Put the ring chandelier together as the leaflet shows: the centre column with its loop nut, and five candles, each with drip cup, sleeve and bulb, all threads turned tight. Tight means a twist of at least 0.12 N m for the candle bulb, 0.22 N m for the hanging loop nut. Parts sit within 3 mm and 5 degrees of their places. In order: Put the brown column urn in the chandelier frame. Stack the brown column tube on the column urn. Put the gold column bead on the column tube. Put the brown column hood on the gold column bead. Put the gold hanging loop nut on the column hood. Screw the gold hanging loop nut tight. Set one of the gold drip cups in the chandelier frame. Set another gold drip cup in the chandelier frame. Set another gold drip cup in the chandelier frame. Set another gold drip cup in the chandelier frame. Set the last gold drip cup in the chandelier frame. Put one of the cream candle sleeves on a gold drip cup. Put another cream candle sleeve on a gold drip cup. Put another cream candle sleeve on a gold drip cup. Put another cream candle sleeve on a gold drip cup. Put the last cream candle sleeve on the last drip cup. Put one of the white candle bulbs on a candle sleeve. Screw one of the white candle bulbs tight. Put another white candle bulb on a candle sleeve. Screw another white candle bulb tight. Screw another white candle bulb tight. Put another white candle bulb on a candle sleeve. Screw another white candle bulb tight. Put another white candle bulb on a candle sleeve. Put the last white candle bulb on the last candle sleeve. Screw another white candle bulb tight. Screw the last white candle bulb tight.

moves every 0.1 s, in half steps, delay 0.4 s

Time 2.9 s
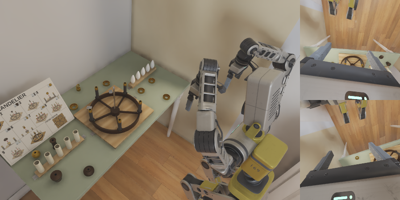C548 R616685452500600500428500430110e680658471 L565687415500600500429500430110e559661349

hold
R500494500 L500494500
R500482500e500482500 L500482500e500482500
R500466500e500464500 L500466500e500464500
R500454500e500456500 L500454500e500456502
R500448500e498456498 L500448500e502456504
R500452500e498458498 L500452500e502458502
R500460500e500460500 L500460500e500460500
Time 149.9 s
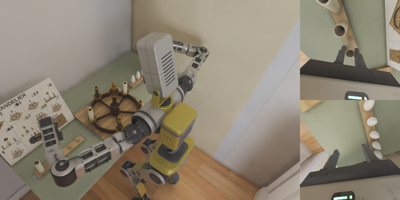C548 R523746544500600500432500573071e593701533 L395767394500600500469500595027e433702333

L577468563e481474538
L577466563e481468540
L577466561
L577464561
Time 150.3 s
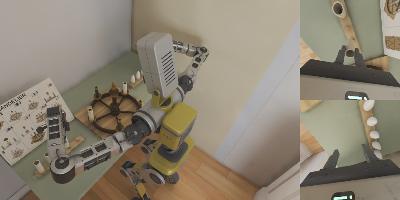C548 R523746544500600500432500573071e593700533 L405757403500600500469500595027e431698335

L578466558
L578466556
L580468556e493452569
L582468554
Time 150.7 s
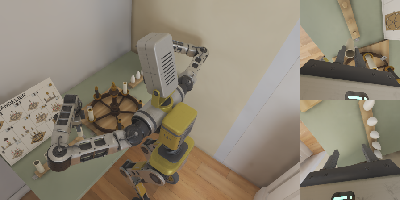C548 R523746544500600500432500573071e593701533 L422749416500600500469500595027e427692345

L584470554
L582474556
L582480558
L584482558
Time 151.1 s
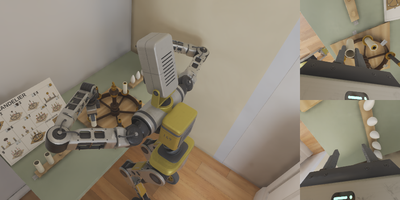C548 R523746544500600500432500573071e593701533 L440742429500600500469500595027e424682359

L584484558
L582486558
L583486560
L583486560e552470586
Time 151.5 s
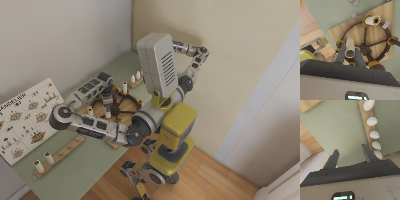C548 R523746544500600500432500573071e593701533 L458736441500600499469500595027e426673378

L585486560e558472582
L582486558e560482578
L578490554e557492572
L570496549
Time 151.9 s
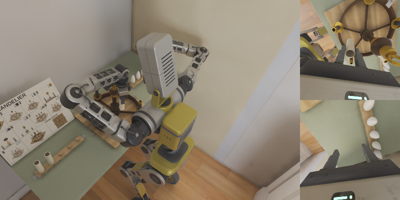C548 R523746544500600500432500573071e593701533 L477733454500600500469500595027e433666399

L542508531
L515518511
L500516502
L500512500
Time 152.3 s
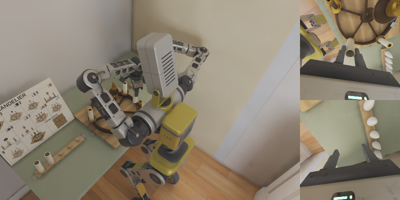C548 R523746544500600500432500573071e593701533 L495730467500600499469501595027e446661416

hold
L500504498
hold
hold
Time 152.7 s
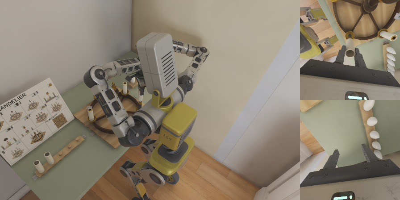C548 R523746544500600500432500573071e593701533 L501732471500600500469500595027e450662422

hold
L500502500
L502506498
L502512498
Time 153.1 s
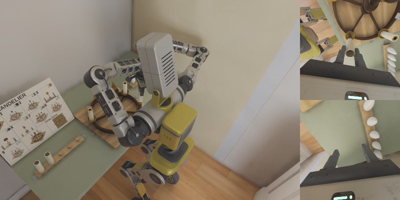C548 R523746544500600500432500573071e593701533 L501733471500600500469500595027e450662422

L500516498500508500500
L500512500500544500500
L500506500500578500500
L500502500500558500500
L500500500500520500500
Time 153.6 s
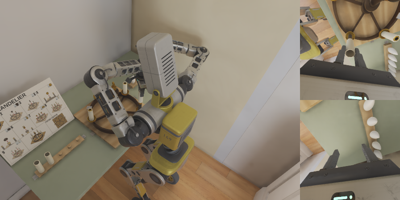C548 R523746544500600500432500573071e593701533 L501735471500600500470500595027e450663422

hold
hold
L500526500
L500554500
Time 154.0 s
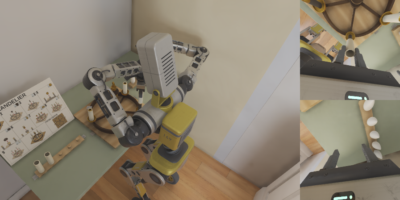C548 R523746544500600500432500573071e593701533 L501737471500600500509500600027e448667424

L500572500
L500578500
L500566500
L500544500
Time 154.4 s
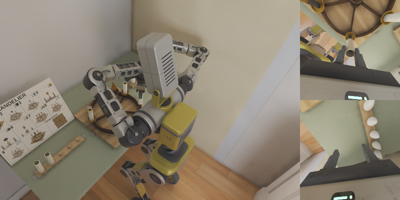C548 R523746544500600500432500573071e593701533 L501741471500600500509500600027e448668425

L500522500
hold
hold
L500500500500500500523
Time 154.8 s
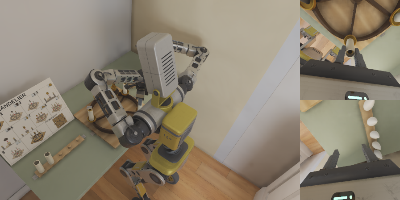C548 R523746544500600500432500573071e593701533 L501756471500600500509500600027e448674429

hold
hold
hold
L498496500
L498474498
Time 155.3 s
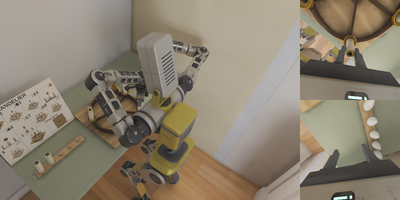C548 R523746544500600500432500573071e593701533 L501757471500600500509500600039e448675430

L491450493
L468448470
L444456446500498500500
L431464433500496500500
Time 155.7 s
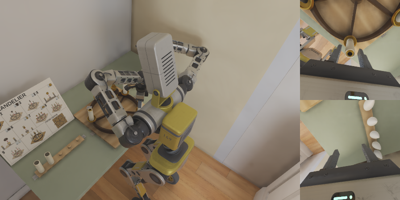C548 R523746544500600500432500573071e593701533 L501756471500600500509500600050e448675430

L427472431
L425480431498496500500
L421486432498494500500
L419494434500492500500
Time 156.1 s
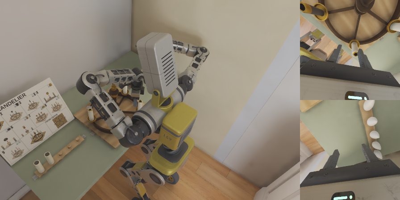C548 R523746544500600500432500573071e593701533 L492746462500600500508500600050e442670420

L417502434498492500500
L417504434498492502500
L417504436498492502500
L415504436498494500500
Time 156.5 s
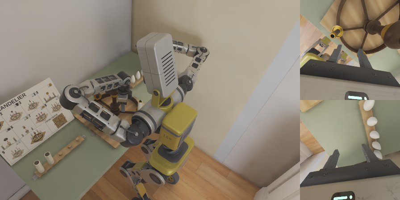C548 R523746544500600500432500573071e593701533 L476741447501600500505500600050e430669398

L415506434498494500500
L415506434500492502500
L417506436500492502500
L415504436498492502500e524542416
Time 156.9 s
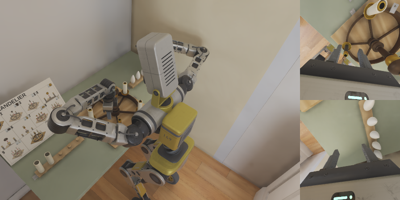C548 R523746544500600500432500573071e593701533 L457742433500600500499500600050e424676373

L415504434498492500500e529540426
L415504434498492500500e529538436
L415506436498492502500
L413508436498492502500
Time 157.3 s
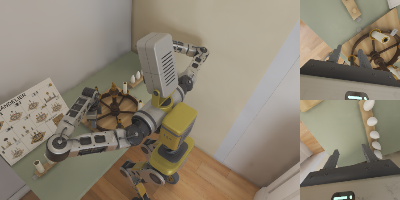C548 R523746544500600500432500573071e593701533 L439743419501600501493499600050e426687350

L413510436498490502500
L413516438498488502500
L414520442500488502500
L412526444500486500500
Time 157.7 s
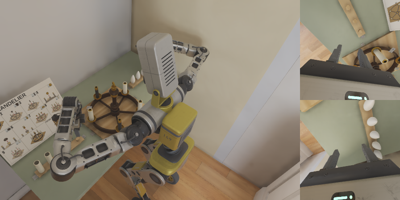C548 R523746544500600500432500573071e593701533 L421744404501600500487500599050e432696335

L412530446498486500500
L420536452498488502500
L433540461498488502500
L458540477
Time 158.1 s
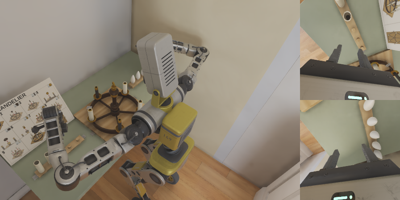C548 R523746544500600500432500573071e593701533 L402748391500600501479499598050e437701329

L483536493
L496522500
L500508500
L500502500
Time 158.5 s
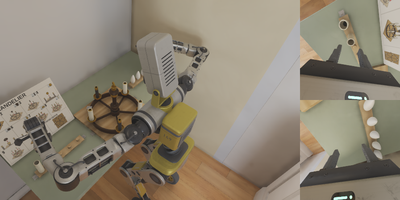C548 R523746544500600500432500573071e593701533 L386756381501600500470500595050e436703329

hold
hold
L498522502
L498542502
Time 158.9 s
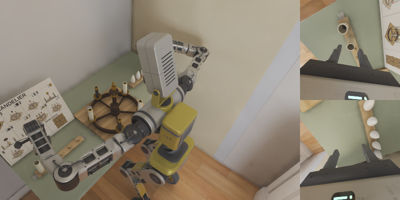C548 R523746544500600500432500573071e593701533 L386760381500600500470500595050e436703330

L498544500e498500504
L500536500e498494504
L500518502e500498500
hold
L500500500
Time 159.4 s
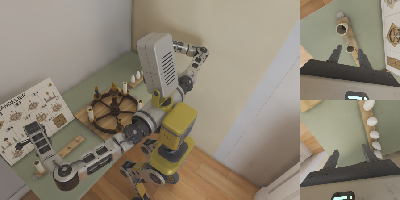C548 R523746544500600500432500573071e593701533 L385764381500600500470501595050e435704330

hold
L500500500500500500460
L500500500500500500460
L500500500500500500471
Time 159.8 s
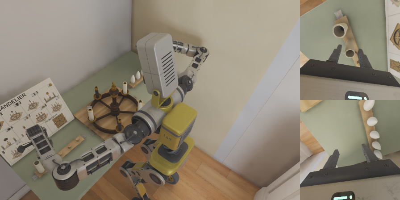C548 R523746544500600500432500573071e593701533 L385769382500600500470500595050e435704330

hold
L500496500
L500474502
L503452510502498502500
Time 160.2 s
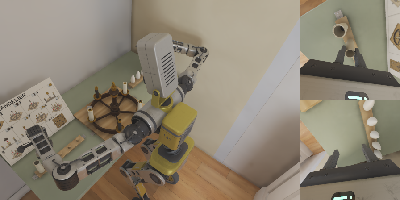C548 R523746544500600500432500573071e593701533 L385769382500600500470500595027e435703330

L509448541502496500500
L516454577500494500500
L521458593498494500500
L525464594500494500500
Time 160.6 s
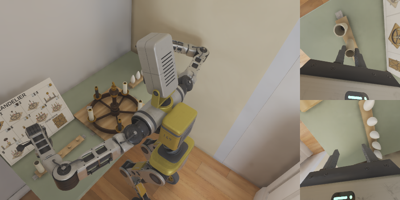C548 R523746544500600500432500573071e593701533 L385765382500600500469500595027e435703330

L527466594502492500500e472464556
L531468596502492498500e474460562
L535468596500494500500
L539470591500494500500
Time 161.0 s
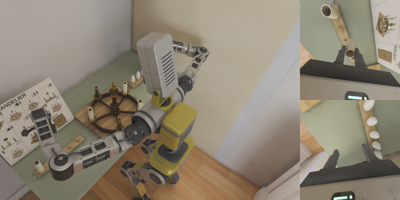C548 R523746544500600500432500573071e593701533 L389755398499600500465500594027e430699337

L539472591500494500500
L539472591502494500500
L541474593502494500500
L541474593500494500500
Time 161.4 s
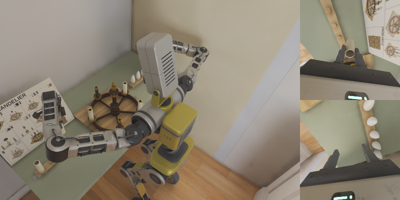C548 R523746544500600500432500573071e593701533 L396748420499600500460500592027e424691351

L539476593500494500500
L539478593502494500500e506476586
L541476593502494500500e512476587
L541476593500494500500e519482589
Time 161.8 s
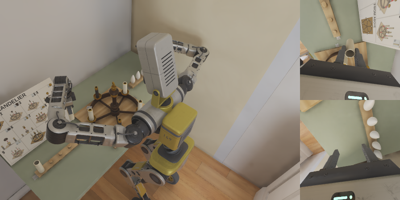C548 R523746544500600500432500573071e593701533 L405742440499600500456500590027e421685367

L539478593500494500500
L539478593502496500500
L541476593502496500500
L539478593500494500500
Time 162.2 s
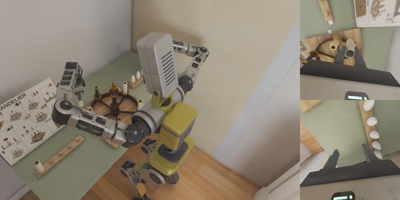C548 R523746544500600500432500573071e593701533 L414737461500600500451500587027e422680387

L539480589500494500500
L534488580
L522504549502498502500
L507518518
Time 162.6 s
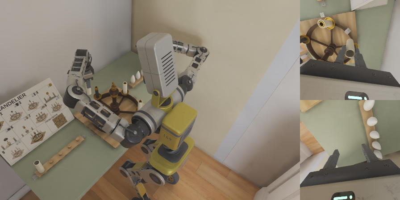C548 R523746544500600500432500573071e593701533 L423732482500600500448500585027e429678407

L498518502
L498512500
L500506500
hold
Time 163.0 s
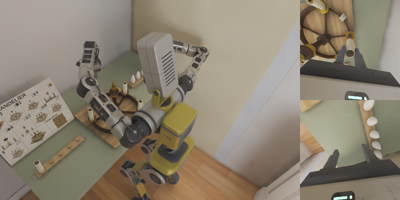C548 R523746544500600500432500573071e593701533 L429731496499600500446500584027e439680424

hold
L498500500
hold
hold
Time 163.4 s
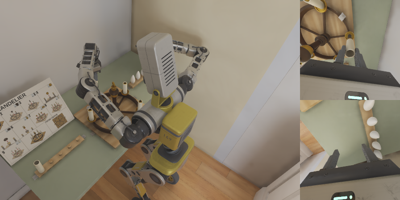C548 R523746544500600500432500573071e593701533 L429733496499600500446499584027e438682424

L502504500
L504506500500500498500
L502512500
L500516500500508500500
L500514498500546500500
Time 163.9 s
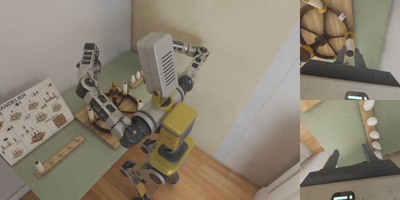C548 R523746544500600500432500573071e593701533 L429733496499600500446499584027e438682424

L500508498500578500500
L498504500500558500500
hold
L500500500
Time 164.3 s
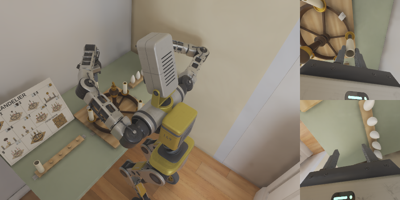C548 R523746544500600500432500573071e593701533 L429735496500600500448500585027e437683424

L500500500500500502500
hold
hold
L500526500
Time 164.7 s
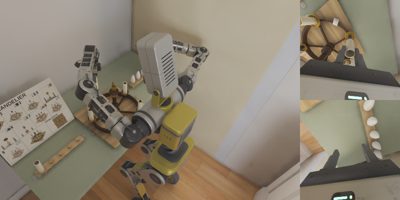C548 R523746544500600500432500573071e593701533 L429737496500600500483500599027e436684424

L500554500
L500574500
L500578500
L500566500
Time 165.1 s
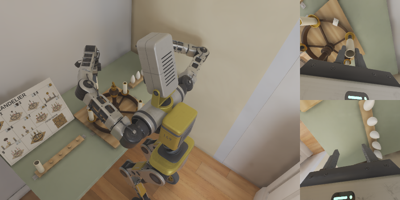C548 R523746544500600500432500573071e593701533 L429737496500600500484500599027e437684424

L500546500
L500522500
hold
hold
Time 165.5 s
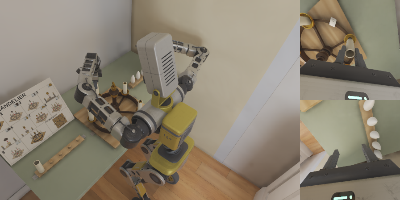C548 R523746544500600500432500573071e593701533 L429751496500600500483500599027e434691424

L500502500500500500523
hold
hold
hold
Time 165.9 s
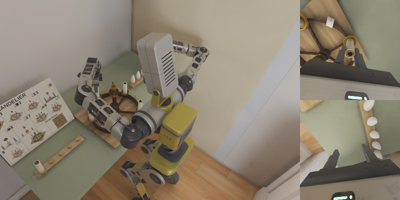C548 R523746544500600500432500573071e593701533 L429757496500600500483500599027e434693424

L498484498
L498458496
L486446479
L468452446500498498500
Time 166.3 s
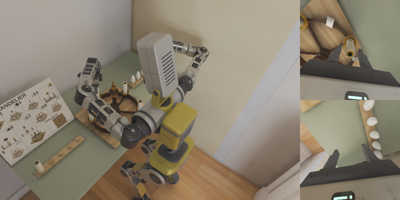C548 R523746544500600500432500573071e593701533 L429758496500600500483500599050e434694424

L454464421500496498500
L453476409500496500500e463470412
L457486405498494500500
L461494403498492500500
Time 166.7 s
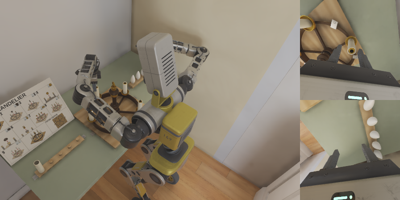C548 R523746544500600500432500573071e593701533 L427749492500600500483500599050e433690422

L461500403500492500500
L463500402500494500500
L463500400498494498500
L463500400498492498500
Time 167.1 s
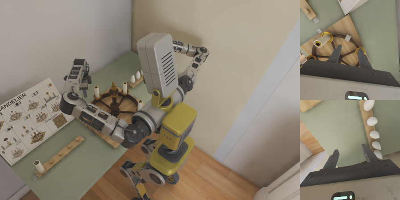C548 R523746544500600500432500573071e593701533 L417744472500600500479500598050e425684403

L463502402500492500500
L463500402500492500500
L461500401498492500500
L463500400498494500500
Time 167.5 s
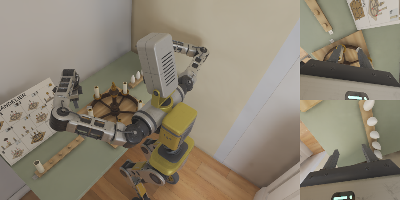C548 R523746544500600500432500573071e593701533 L409744450500600500474500596050e421684381

L463500402500494500500e521514424
L463502402500492500500
L461506403498490500500
L461510403498490500500
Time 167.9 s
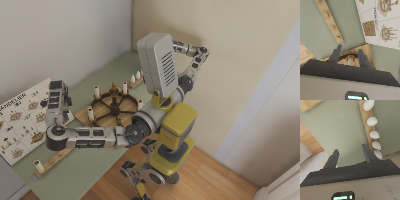C548 R523746544500600500432500573071e593701533 L400744428500600500468500595050e422687361

L461514403498490500500
L461518403498488500500
L461522405500486500500
L461524407500484500500
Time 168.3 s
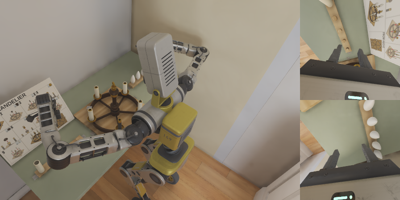C548 R523746544500600500432500573071e593701533 L392745406500600500462500593050e427692345

L461530411498484500500
L466536418498486500500
L476538442500490502500
L488536473500496502500
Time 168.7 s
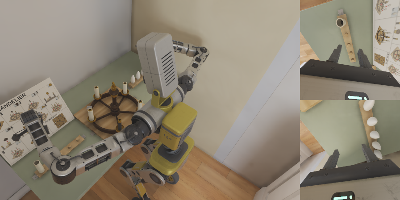C548 R523746544500600500432500573071e593701533 L383749385500600501453499588050e433699334

L498528494
L500514502
L500504502
hold
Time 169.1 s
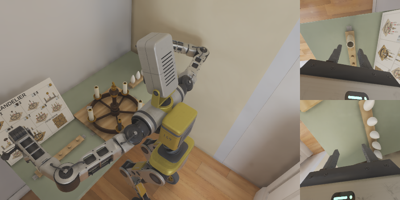C548 R523746544500600500432500573071e593701533 L377757369500600501445500584050e436703329

L500500500
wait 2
L498520502
L496540502
L496544502
